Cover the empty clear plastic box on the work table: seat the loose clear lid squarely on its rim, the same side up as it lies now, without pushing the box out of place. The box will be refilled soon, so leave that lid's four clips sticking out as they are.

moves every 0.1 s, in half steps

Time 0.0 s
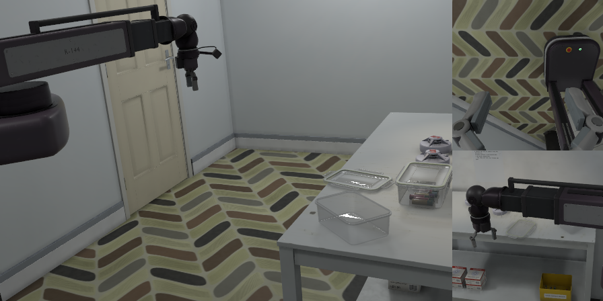C517 R465577674500600500529500404070e450529654

R500500500500500500493
R515500493500504500500
R538500484500512500500
R562500475500522500500
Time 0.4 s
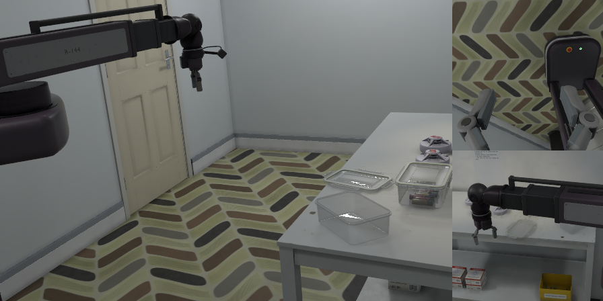C517 R470577672500600500523500403063e454529652

R580500465500528500500
R589500460500530500500
R590500462500530500500
R590500462499530498500
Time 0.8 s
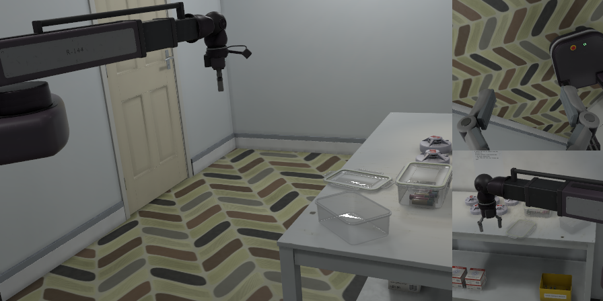C517 R490577663500600500500500400063e470529646

R592500460499530498500
R590500462500530500500
R590500462500530500500
R590500462499530498500
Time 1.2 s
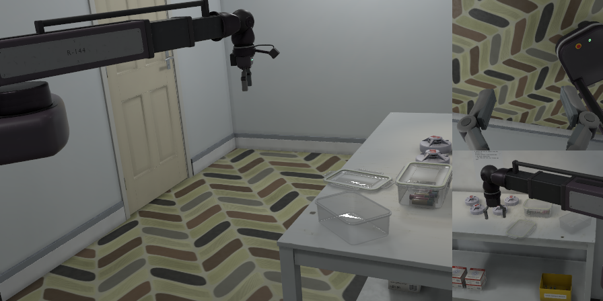C517 R510577655499600500477500403063e488529640

R590500462499530498500
R589500460499530498500
R591500459500530500500
R590500462500530500500
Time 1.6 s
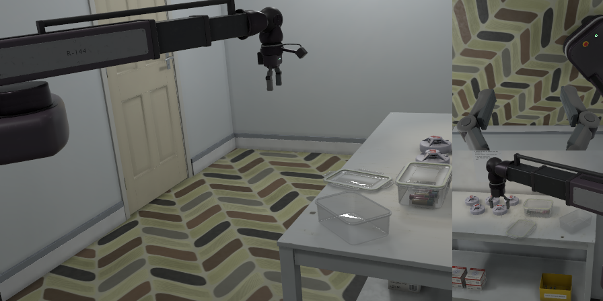C517 R530577646499600500455500411063e507529634

R590500462499530498500
R590500462499530498500
R590500462500530500500
R577500468500526500500
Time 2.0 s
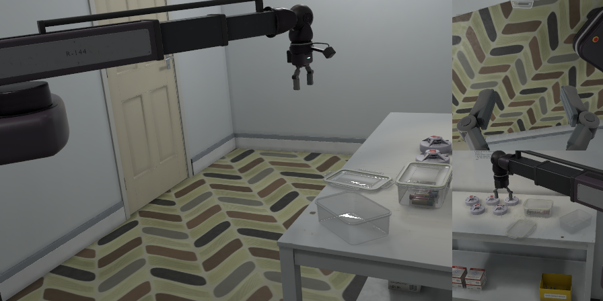C517 R550577638499600500436500423063e526529627

R555500475499520498500
R530500486499510498500
R510500497
R502500499
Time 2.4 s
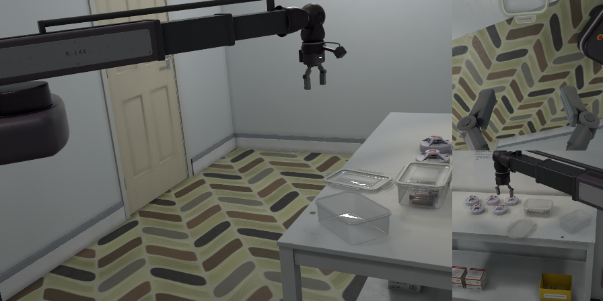C517 R556577635500600500431500428063e534529625

R500500500
hold
R500502500
R500510500e499512498
R500522500500502500500e499522498
R500534500e499534498
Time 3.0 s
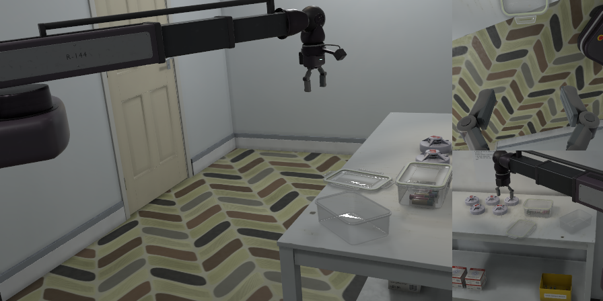C517 R556580635500600500430500428063e533531625

R500544500e499540498
R500552500e499544498
R500556500e499544498
R500556500e499544498
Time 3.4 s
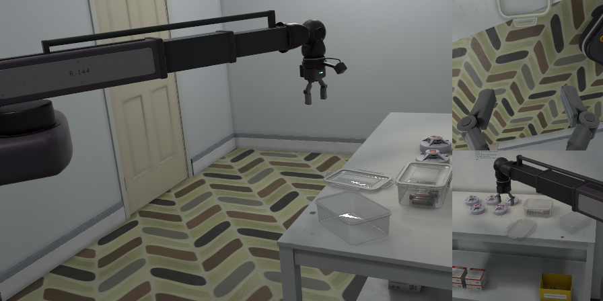C517 R556589635500600500430500429063e533541625

R500554500e499544498
R500556500e499544498
R500556500e499542498
R500554500e500542500
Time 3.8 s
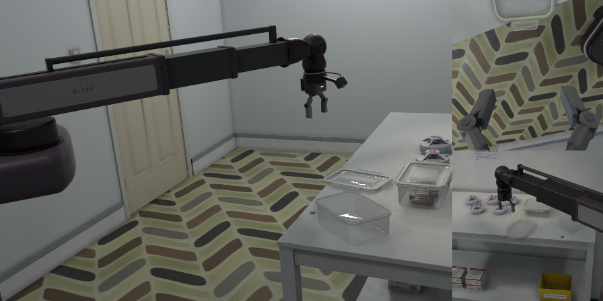C517 R556599635500600500430500429063e533551625

R500556500e500542500
R500554500e500542500
R500556500e500544500
R500556500e500542500
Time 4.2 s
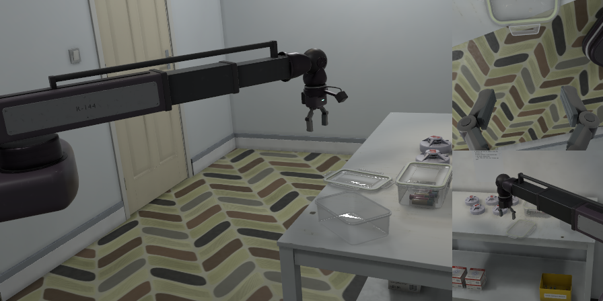C517 R556609635500600500430500429063e533561625

R500556500e500542500
R500554500e500542500
R500556500e500542500
R500554500e500544500
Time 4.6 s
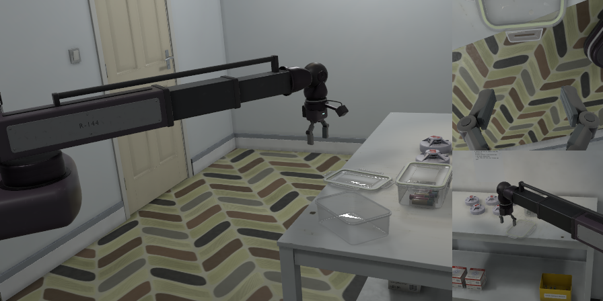C517 R556620635500600500430500429063e533571625

R500546500e500542500
R500534500e500536500
R500518500e500518500
hold
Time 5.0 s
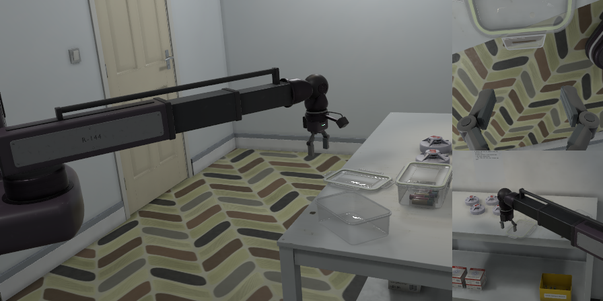C517 R556627635500600500430500429063e533578625

hold
hold
R500508500e500508500
R500524500e500524500
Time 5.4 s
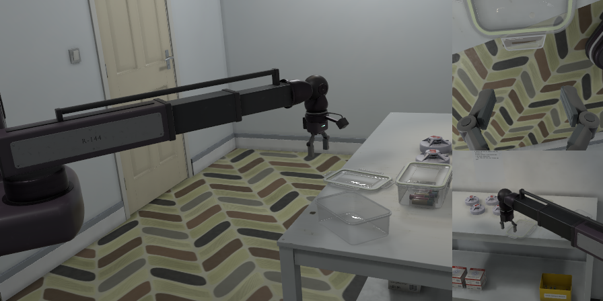C517 R556628635500600500430500429063e533578625

R500542500e500538500
R500552500e500544500
R500556500e500544500
R500556500e500542500
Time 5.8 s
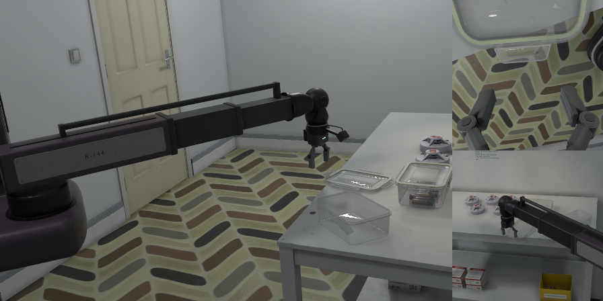C517 R556638635500600500430500429063e533588625

R500550500e500544500
R500536500e500536500
hold
hold
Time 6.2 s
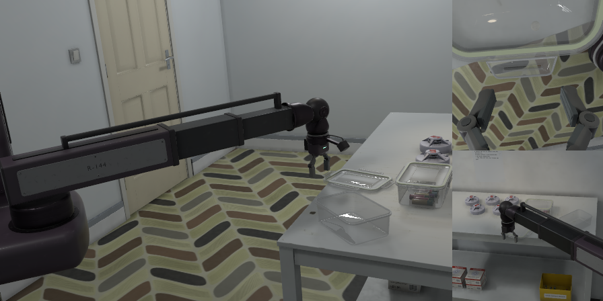C517 R556644635500600500430500429063e533595625

hold
hold
hold
R517500489500496500500
R531500477500494500500
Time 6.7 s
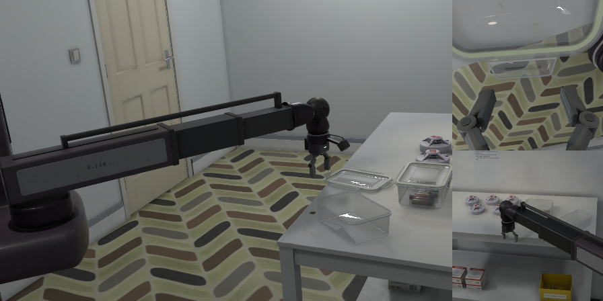C517 R557644634500600500431500428063e534595624

R528500477
R517500486
R511500491
R508500491500500500469
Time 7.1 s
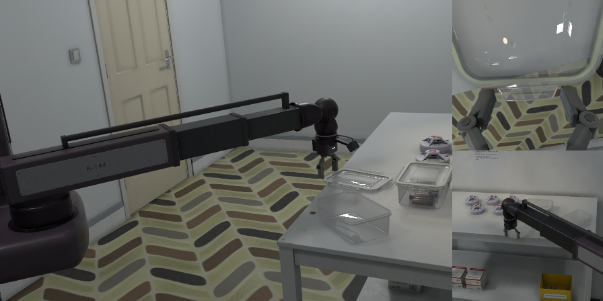C517 R562644631500600500432500427063e539595621

R506500492
R506500495
R505500496
R505500496
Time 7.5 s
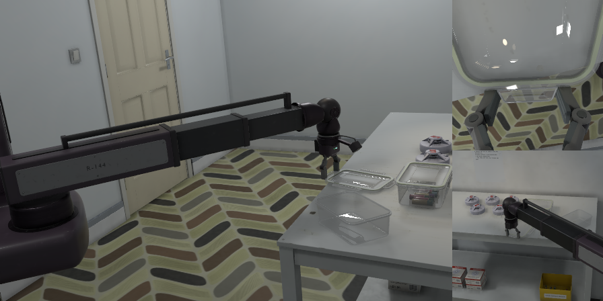C517 R563644629500600500432500427054e540595620

hold
hold
hold
R500496500
R500486500e499486498
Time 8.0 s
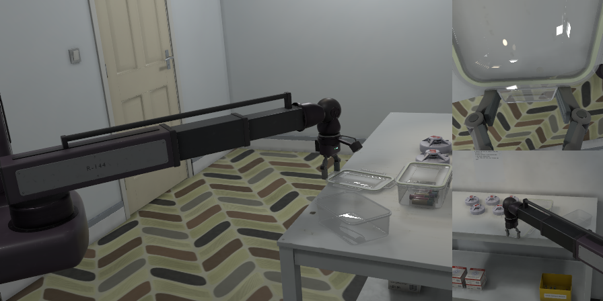C517 R563643629500600500432500427054e540595620

R500470500e499470498
R500454500e500460500
R500444500e500456500
R500444500e500456500
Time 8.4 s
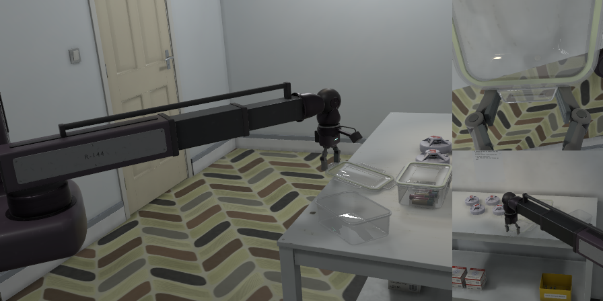C517 R563635629500600500432500427054e540586619

R500442500e499458498
R500444500e498458501
R500444500e498456501
R500444500e497458500
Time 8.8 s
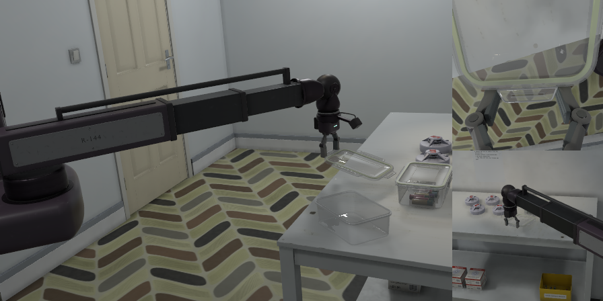C517 R563625629500600500432500427054e540576619

R500452500e497458500
R500464500e497464500
hold
hold
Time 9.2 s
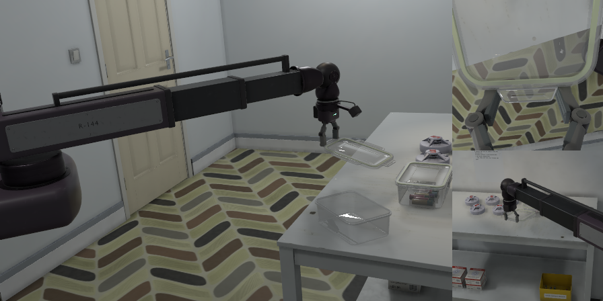C517 R563618629500600500432500427054e540569619

hold
R500496500
R500484500e497486500
R500476500e497478500
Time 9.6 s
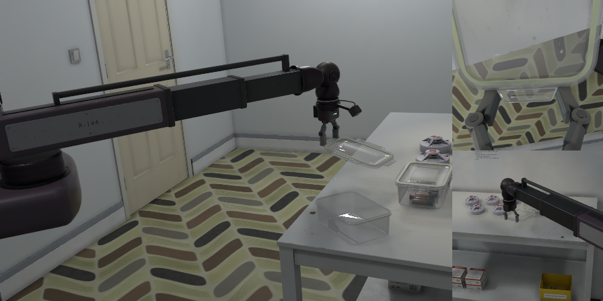C517 R563617629500600500432500427054e540568619

R500482500e497482500
hold
hold
R490500475500506500500
